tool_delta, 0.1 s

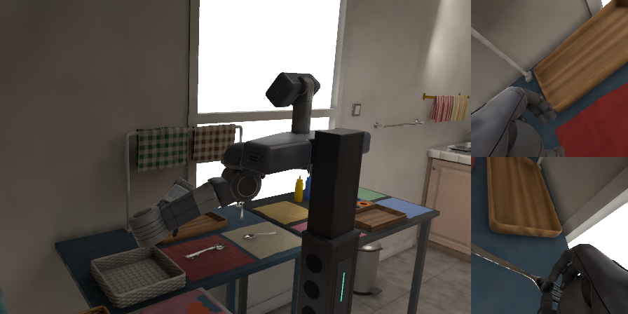R 58 634 1799, 0 100 0, -100 0 -1, 9, tips 18 30 107, 18 62 107, 6 45 66, -10 42 58, -22 41 53. L -227 614 1379, 0 100 1, 60 1 -80, 39, tips 14 -19 124, 24 -73 125, 6 -74 125, -10 -40 66, -21 -39 60. Base. Camera 706, 1 22 98, 100 -4 0

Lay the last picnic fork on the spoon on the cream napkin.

R503500489500500500491t500503498i501496498m500500500r500500500l500500500 L500500500500500500499t500500500m500500499r500500500l500500500 B500500500
